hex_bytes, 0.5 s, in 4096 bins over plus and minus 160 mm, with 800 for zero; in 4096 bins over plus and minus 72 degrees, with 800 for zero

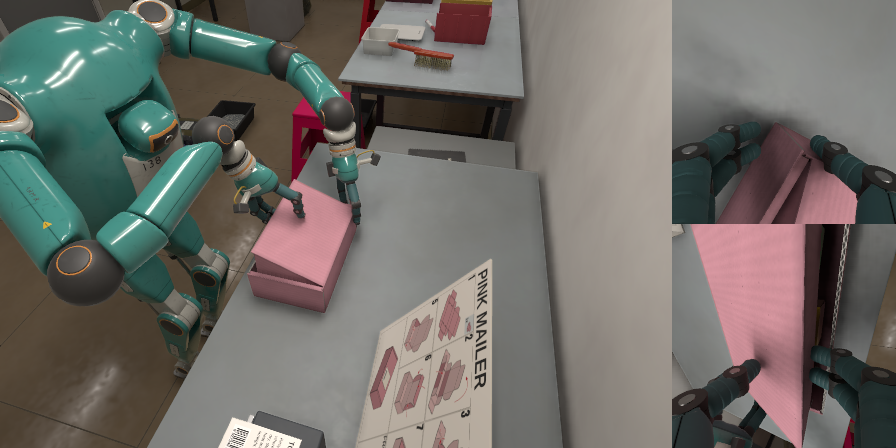R -126 605 642, 45 89 7, -87 42 27, 46, tips 0 -31 146, 12 32 147, -12 31 146. L 17 673 717, 13 94 -30, 20 -32 -92, 47, tips 0 34 146, 12 -30 147, -12 -30 147. Base. Camera 726, -2 70 71, 100 3 0

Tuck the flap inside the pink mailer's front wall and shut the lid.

80C8598358567F77EFC2F8008008008007E78018007EB8008037FB800800800800AE68007F27F3800800800800800800800800800
